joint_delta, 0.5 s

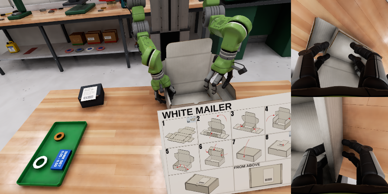R joints -11 -4 22 74 158 111 -119, 456 -65 26, -2 25 -97, 8 -97 -25, 12, tips 18 -14 143, 18 13 144, -18 13 144, -18 -13 143. L joints -2 -4 48 59 139 131 -98, 511 155 127, -2 -11 -99, 58 -81 8, 52, tips 18 34 147, 18 -34 147, -18 -35 147, -18 34 147. Torso joints 822. Base. Camera 1128 -104 601, -77 -8 -63, -2 99 -10

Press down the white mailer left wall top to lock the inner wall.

R501501499499501500499488t500507499i500493499m500492499r500511496 L491609435441491515706501t500500500i500500500m500500500r500500500 B500500500
